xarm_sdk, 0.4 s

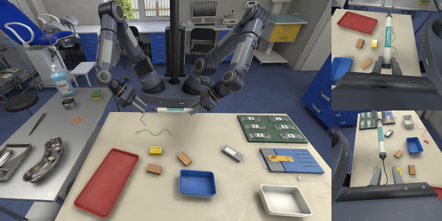R 421 -129 248, 6 73 -68, 100 -4 5, 31. L 412 111 240, 0 -69 -73, -100 0 1, 24. Base. Camera 996 58 729, -76 -10 -65, -10 99 -3
right.set_servo_cartesian([421.4, -128.9, 248.1, 175.6, -46.7, 91.1])
right.set_gripper_position(243)
left.set_servo_cartesian([411.7, 110.8, 239.7, 179.6, -43.4, -89.5])
left.set_gripper_position(189)
base.move(0.0, 0.0, 0.0)

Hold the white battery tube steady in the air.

right.set_servo_cartesian([420.4, -122.2, 248.4, 175.6, -46.7, 92.9])
left.set_servo_cartesian([419.7, 101.6, 241.1, 179.8, -43.9, -90.1])
left.set_gripper_position(0)
base.move(0.1, -0.1, 0.0)
